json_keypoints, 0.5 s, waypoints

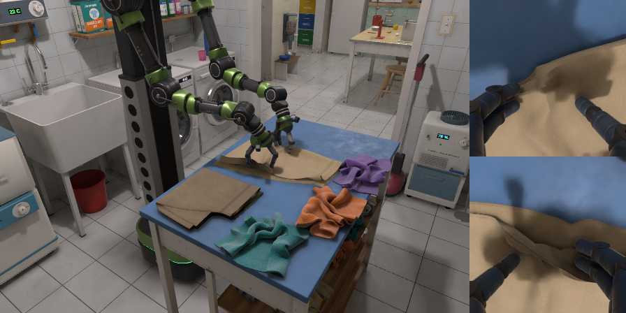R 608 -85 893, 0 -1 -100, -90 -43 0, 67, tips 0 -43 145, 12 41 147, -12 41 147. L 613 101 889, 0 0 -100, 89 -45 0, 67, tips 0 43 146, 12 -41 147, -12 -42 147. Base. Camera 1222 -1120 1638, -50 70 -51, 82 57 -3
{"right": {"points": [607.8, -84.4, 1013.0, 647.3, -66.5, 893.0, 568.9, -104.2, 893.1], "thumb": [0.0, -42.8, 145.4], "index": [11.5, 41.5, 146.7], "middle": [-11.5, 41.0, 147.0]}, "left": {"points": [612.8, 101.0, 1009.5, 651.3, 81.4, 889.4, 573.9, 120.7, 889.6], "thumb": [0.0, 42.5, 145.8], "index": [11.5, -41.1, 146.8], "middle": [-11.5, -41.6, 146.6]}, "base": [0.0, 0.0, 0.000]}

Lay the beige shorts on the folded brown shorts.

{"right": {"points": [608.1, -88.5, 1014.5, 655.2, -67.3, 894.4, 561.4, -111.5, 894.6], "thumb": [0.0, -51.3, 145.5], "index": [11.5, 50.1, 146.8], "middle": [-11.5, 49.8, 147.1]}, "left": {"points": [614.4, 98.6, 1010.2, 661.4, 76.1, 890.2, 567.5, 121.2, 890.2], "thumb": [0.0, 51.5, 145.8], "index": [11.5, -50.2, 146.9], "middle": [-11.5, -50.5, 146.6]}, "base": [0.1, -0.1, 0.000]}
